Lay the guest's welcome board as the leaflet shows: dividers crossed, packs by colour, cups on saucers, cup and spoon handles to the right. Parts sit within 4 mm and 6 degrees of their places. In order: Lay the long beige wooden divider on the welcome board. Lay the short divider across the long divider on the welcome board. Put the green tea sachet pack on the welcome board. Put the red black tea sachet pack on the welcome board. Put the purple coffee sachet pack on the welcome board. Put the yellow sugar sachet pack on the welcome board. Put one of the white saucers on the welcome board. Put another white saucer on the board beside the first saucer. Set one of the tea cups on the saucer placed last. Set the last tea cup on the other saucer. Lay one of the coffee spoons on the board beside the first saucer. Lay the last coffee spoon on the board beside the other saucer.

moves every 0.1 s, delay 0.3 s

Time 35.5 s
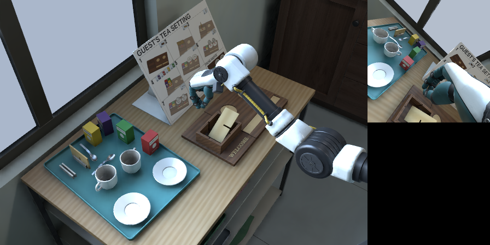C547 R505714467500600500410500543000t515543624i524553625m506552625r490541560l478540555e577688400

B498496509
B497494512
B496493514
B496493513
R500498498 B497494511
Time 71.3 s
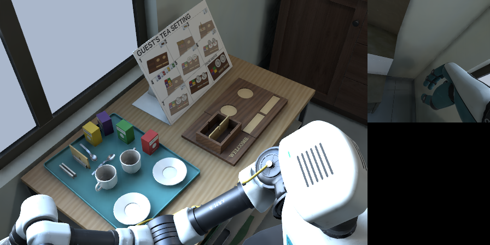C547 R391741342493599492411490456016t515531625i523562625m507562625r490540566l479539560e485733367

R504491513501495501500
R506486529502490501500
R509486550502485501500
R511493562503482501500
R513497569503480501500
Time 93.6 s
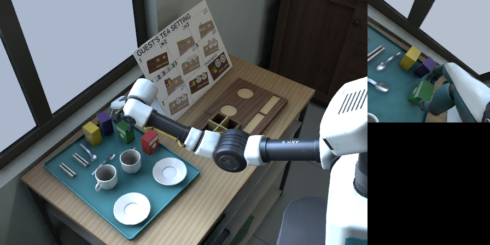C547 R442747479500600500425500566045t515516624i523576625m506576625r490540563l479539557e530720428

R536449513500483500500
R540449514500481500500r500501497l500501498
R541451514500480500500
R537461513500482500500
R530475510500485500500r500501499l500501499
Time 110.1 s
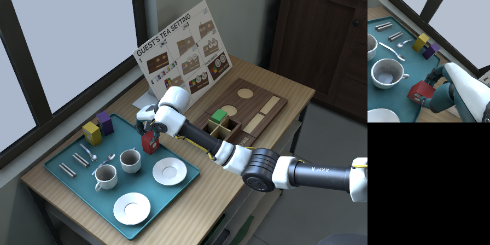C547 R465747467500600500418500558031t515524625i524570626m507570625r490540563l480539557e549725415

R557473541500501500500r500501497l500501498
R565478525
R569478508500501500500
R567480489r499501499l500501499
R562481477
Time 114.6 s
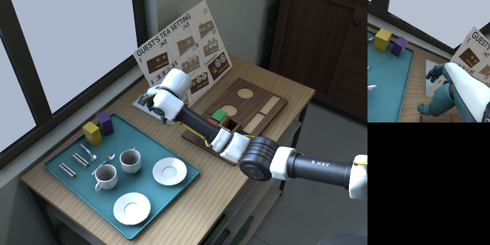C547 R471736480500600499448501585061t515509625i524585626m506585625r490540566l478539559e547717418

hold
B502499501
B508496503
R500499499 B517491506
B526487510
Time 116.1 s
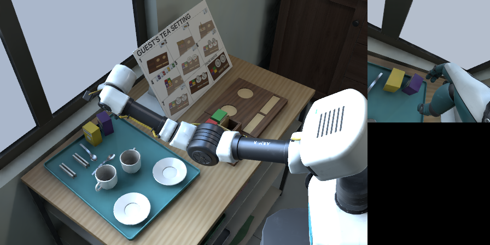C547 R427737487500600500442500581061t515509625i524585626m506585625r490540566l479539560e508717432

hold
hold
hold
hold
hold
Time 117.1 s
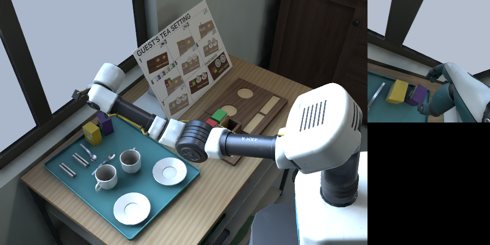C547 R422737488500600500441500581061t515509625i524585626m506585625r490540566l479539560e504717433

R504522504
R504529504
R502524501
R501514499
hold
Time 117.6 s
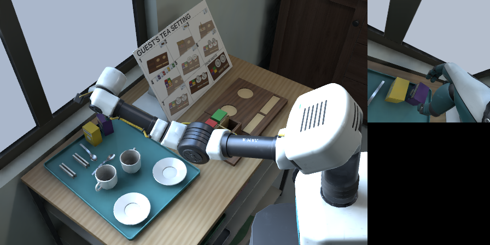C547 R423743489500600500441500581061t515509625i524585626m506585625r490540566l479539560e505719434

hold
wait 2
Rt500504500i500496500m500495500
hold
Ri500496500m500495500
Rt500504500i500495500m500495500
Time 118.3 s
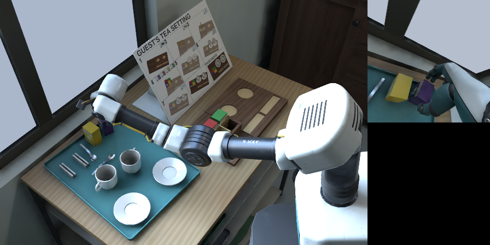C547 R423748489500600500441500581061t515509625i524585626m506585625r490540566l479539560e506722434

Ri500495500m500495500
Rt500504500i500495500m500495500
Rt500504500i500494500m500495500
Rt500500499i500494500m501500500
Rt500504499i500498499m500498499l500500499
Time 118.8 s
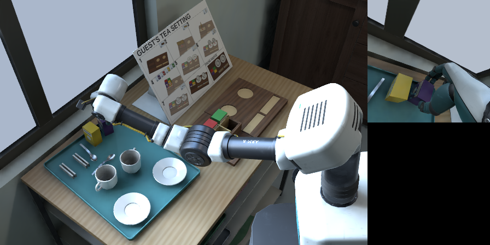C547 R423748489500600500441500581048t515514625i524578626m506577625r490540566l479539560e506722434

Rt501510499i499498499m500497499r500501498l500500498
R501496498t501511499i499498499m500496499r500500497l500500497
R501486499500497500500i499496499m500496499r500500497
R501475499500491500500m500495499r500500497l501500497
R503469499500478501500i500495500r500500497
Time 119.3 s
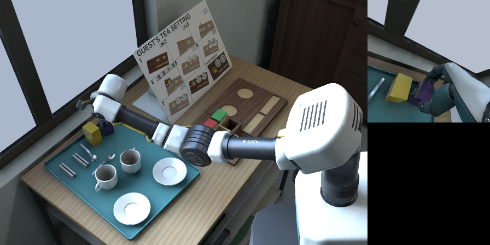C547 R423748489500600500441500581045t515515624i524575625m506575625r490540565l479539558e506722434

R505471497500466500500r500500497l501501498
R510476495500458500500r500500497l500500498
R516480491500455500500
R523483487500454500500r500501497l500500498
R529483484500454500500
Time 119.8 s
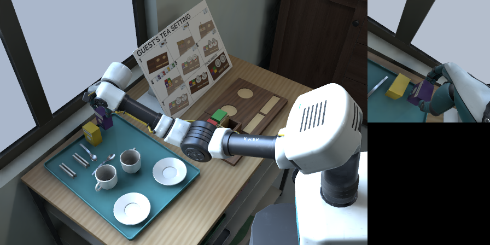C547 R424738489500600500419500558044t515515624i524575626m506575625r490540560l479540555e509720440

R537483481499454500500
R543483477499454500500r499501499l500501499
R550483474499454500500
R556483471499455500500
R560484469499457500500r500501499l500501499
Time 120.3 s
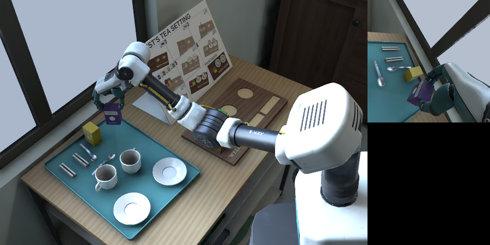C547 R434731484500600501400500495044t515515624i524575626m506575625r491541557l479540552e518722452

R562484468499459499500
R560486468499463499500
R557488470499467499500
R544496476498476499500
R530503484498484498500
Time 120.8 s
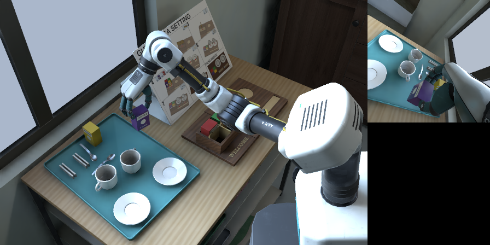C547 R463723470499600502433500426044t515515624i524575626m506575625r490542556l478541551e541720472

R515505491498492499500
hold
hold
hold
B497501495
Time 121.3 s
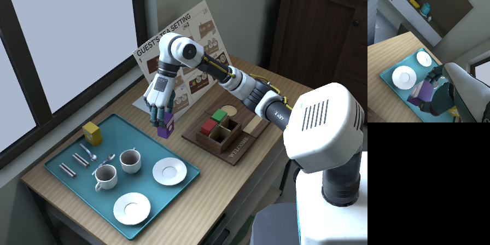C547 R479723463499600501459500409044t515515624i524575626m506575625r490542556l478541551e553715478

B487506481
B475512463
B465517448
B462519443
B464518446
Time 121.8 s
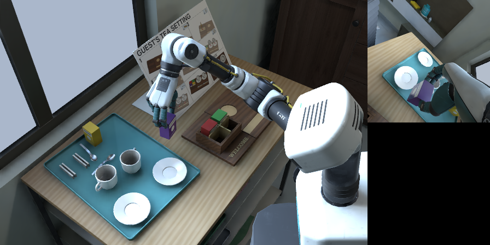C547 R485724465500600499456500410044t515515624i524575626m506575625r490542556l478541551e566715478

B473513459
B485507477
R496502502500500499500
hold
hold
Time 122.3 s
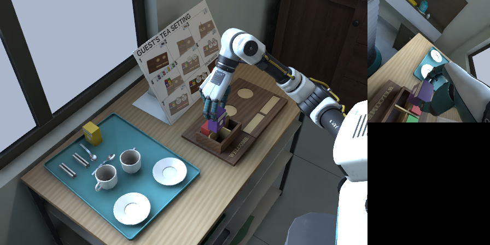C547 R521722469499600500441499419044t515515624i524575626m506575625r490542556l478541551e597715471

hold
hold
hold
hold
hold
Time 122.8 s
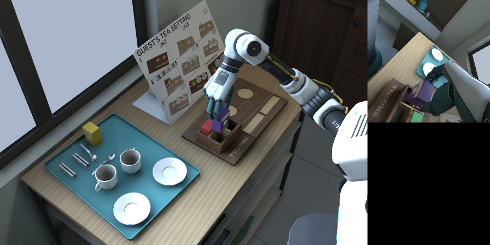C547 R523723471500600500440500420044t515515624i524575626m506575625r490542556l478541551e599715470

hold
hold
R501508498500498500500
R500520498500497500500
R500529498
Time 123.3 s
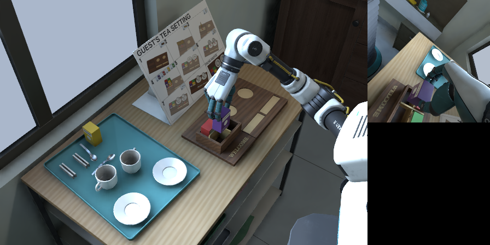C547 R523723470500600500440500420044t515515624i524575626m506575625r490542556l478541551e599715470

R500530498
R501530498
R501529499
R501525499
R500520499
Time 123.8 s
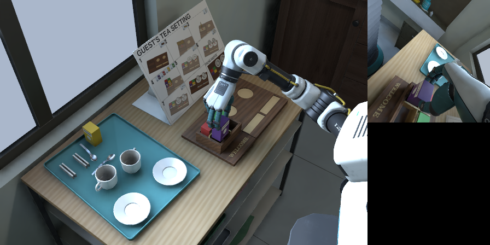C547 R523736470500600500443500418044t515515624i524575626m506575625r490542556l478541551e603719469

R500511498
hold
hold
hold
Rt500504500i499498500m500498500
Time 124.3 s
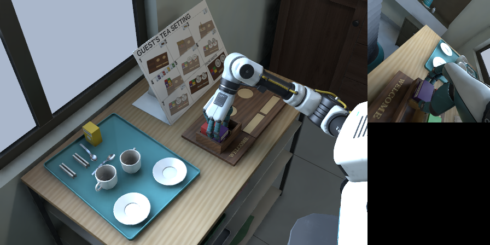C547 R523745470500600500443500418044t515515624i524575626m506575625r490542556l478541551e605722468

Rt500499500i500499500m500499500
Rt500498500i500502500m500502500
Rt500496500i500504500m500504500
Rt500493500i500511500m500510500r500499502l500499501
Ri500509500r500499506l501497503
Rt500498500i500505500r500500505l501498505
Rr500499503l500499503
R501493499r500500502l500500502
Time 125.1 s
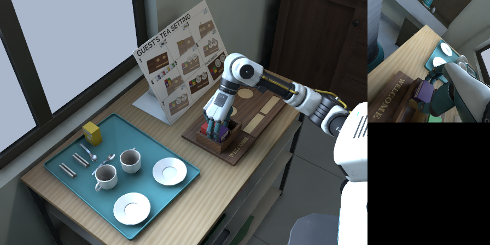C547 R523745470500600500443500418058t515509624i524582626m506582626r490541557l478541552e605722468

R501485499r500500502l500501503
R501479499r500500502
R500477499r500500502l500501503
R500482499r500500502l500500502
Rr500500502
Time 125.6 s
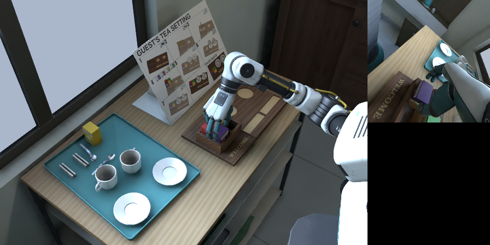C547 R523742470500600500442500418061t515509624i524585626m506585626r490541563l478539557e605720468

R501496499
Rl501499500
hold
B501500501
Rr500500501 B507497510
B517492525
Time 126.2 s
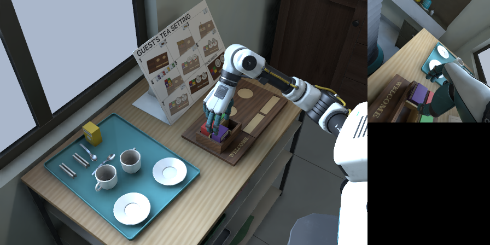C547 R523737470500600500443500418061t515509624i524585626m506585626r490541565l478540559e603719469

B528488541
B536485552
B538484554
B532486546
B523491533
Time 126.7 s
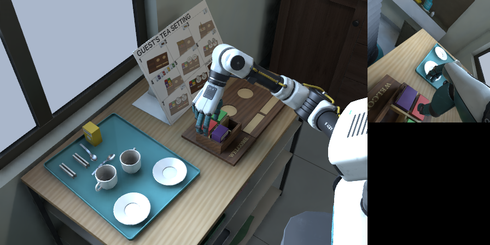C547 R506737468500600500450500414061t515509624i524585626m506585626r490541566l479539559e581720475

B510496516
hold
hold
hold
hold
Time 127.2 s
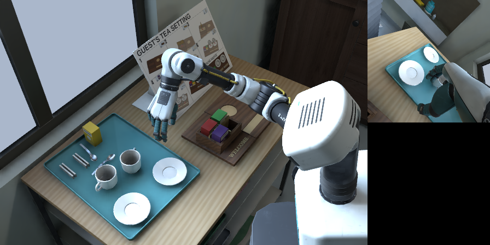C547 R480737464500600500460500408061t515509624i524585626m506585626r490541566l479539559e561719479

hold
hold
hold
hold
hold
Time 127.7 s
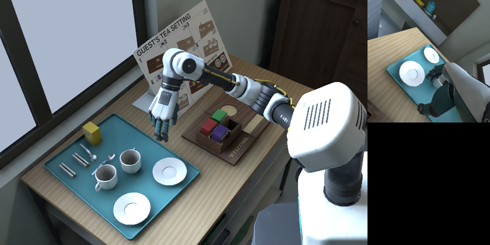C547 R481737463500600500460500408061t515509624i524585626m506585626r490541566l479539559e560719478

hold
R495488510500506500500
R489480523500514500500
R478480539500524500500
R470489548500532500500
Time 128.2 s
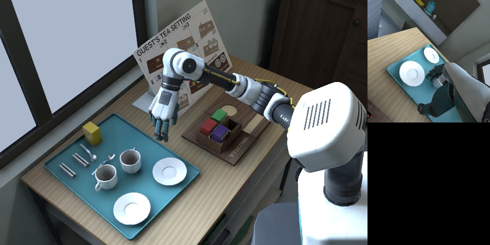C547 R481736464500600500459500409061t515509624i524585626m506585626r490541566l479539559e560719478

R461496551500540500500
R456500546501544500500
R451501536501545500500
R447500525502545500500
R444500513502546500500
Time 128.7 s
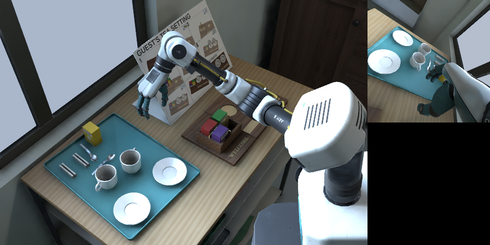C547 R465732486501600499417500444061t515509624i524585626m506585626r490541566l479539559e547720473

R442500501502546500500
R439500489502545500500
R438500478502544500500
R441501469502541500500
R448503466503535501500
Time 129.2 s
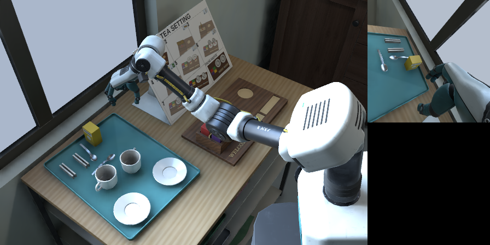C547 R437733491501600498401501515061t515509624i524585626m506585626r490541566l479539559e520722453

R461506471503526501500
R475510479502516501500
R489508489
hold
hold
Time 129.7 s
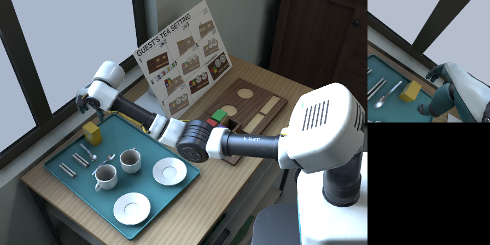C547 R416735478500600500420501560061t515509624i524585626m506585626r490541566l479539559e504715432

hold
hold
R500510499500501500500
R499522499
R499529498500501499500
R500524498
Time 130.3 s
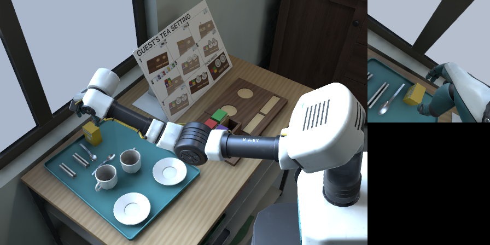C547 R414737476500600500422500563061t515509624i524585626m506585626r490541566l479539559e503714429

R501513499
R502504499
hold
hold
hold
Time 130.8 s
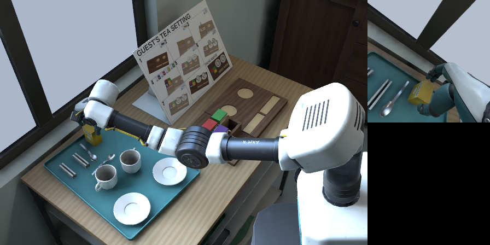C547 R414748476501600500423501564061t515509624i524585626m506585626r490541566l479539559e504717428

Rt500505500i500497500m500495500
hold
Rm500495500
Rt500504500i500496500m500495500
Rt500504500i500496500m500495500
Rt500504500i500495500m500495500
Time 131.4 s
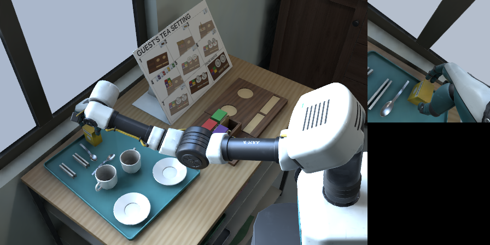C547 R414748476501600500423501564055t515512624i524583626m506582626r490541566l479539559e504717428

Rt500504500i500494500m500498500
Rt500499500i500494500m500500499
Rt500500499i500498499m500498499
Rt501506499i499497499m500496499r500500499
Rt501512499i499497499m500495499r500500497l500500497
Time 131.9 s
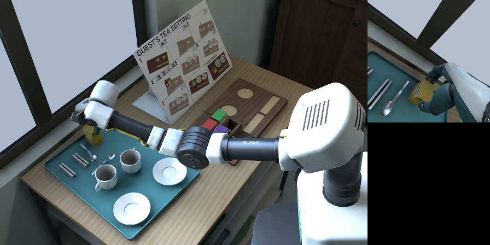C547 R414748476501600500423500564047t515515625i524577626m506577626r490541566l479539559e504717428

Rt501511499l501500497
R502492499i500496499r500500497
R503481500t500509499m500495499r500500497l501501497
R508466505
R518454513500499501500r500500497
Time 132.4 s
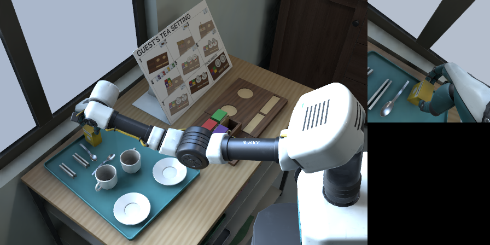C547 R414748476501600500423501564045t515516624i524576625m506576625r490540564l479539557e504717428

R530452522500496500500r500500497l500500498
R542457530500493500500
R552467531500487500500r499501497l500500498
R560474529500481500500
R562481519500473500500
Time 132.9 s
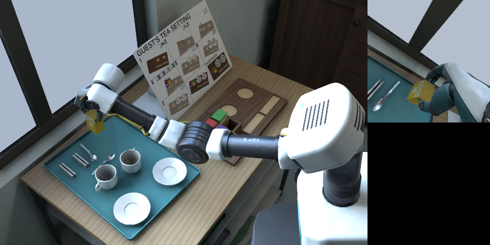C547 R419733481500600500422500563044t515516624i524576625m506576625r491540560l479540554e505715433

R560485508500466500500r500501499l500501499
R556489498500462499500
R552491488499458499500
R547492480499456499500r500501499l500501499
R543493473498454500500
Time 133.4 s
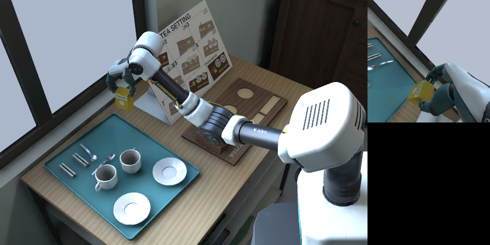C547 R445722494499600501405499533044t515516624i524576625m506576625r490541557l479540552e523723456

R539493468498454500500
R535493464498453500500
R532494461499453500500
R528498460499455499500
R524503463499459499500
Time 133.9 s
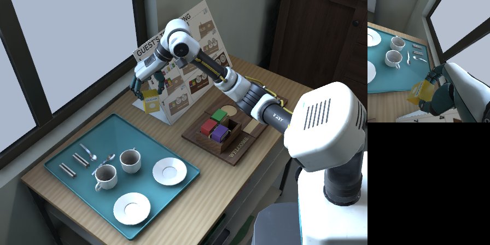C547 R469719484500600501411501455044t515516624i524576625m506576625r490542556l478542551e553714478

R517510471498470499500
R510514482498482500500
R505511492499492500500
R502503497499497500500
hold
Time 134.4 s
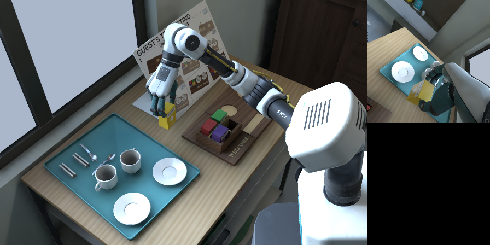C547 R480720469500600502452501412044t515516624i524576625m506576625r490542556l478542551e555714479

hold
hold
B495500494
B483501479
B468502461
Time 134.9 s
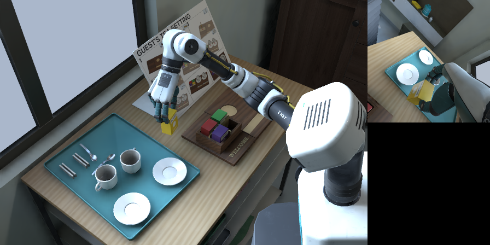C547 R481723468500600500459500409044t515516624i524576625m506576625r490542556l478542551e555715479

B457503448
B452504444
B456503449
B468502462
B485501481
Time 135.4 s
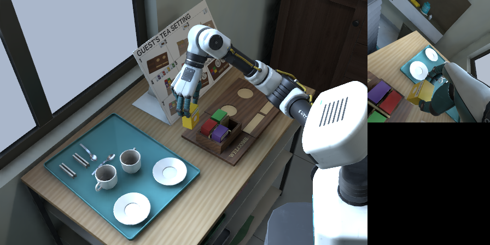C547 R504723476500600500450500413044t515516624i524576625m506576625r490542556l478542551e580714480

hold
hold
hold
hold
hold
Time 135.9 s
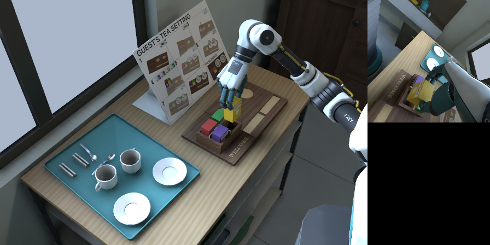C547 R532723482500600500440500420044t515516624i524576625m506576625r490542556l478542551e605715477

hold
hold
R500499499
hold
hold
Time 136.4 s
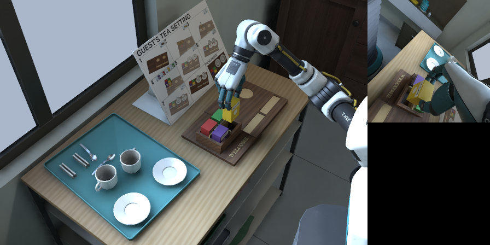C547 R531723482500600500441500420044t515516624i524576625m506576625r490542556l478542551e606715478

R502507499501499501500
R503516499502498503500
R503524499
R502525499
R500526499
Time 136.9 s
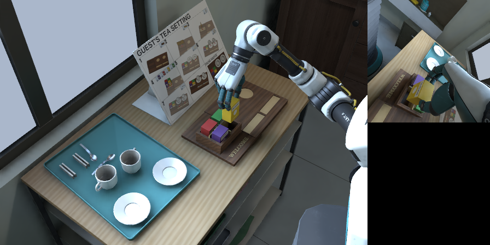C547 R531725482499600501441500419044t515516624i524576625m506576625r490542556l478542551e609715478

R500525499
R501522498
R501517499
R501508499
hold
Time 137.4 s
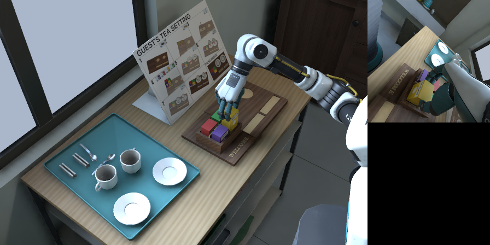C547 R531737482498600501442500418044t515516624i524576625m506576625r490542556l478542551e613716477

hold
hold
Rt500504499i500498500m500497499
Rt500499500i500499500m500499500
Rt500498500i500502500m500502500
Rt500496500i500505500m500505500
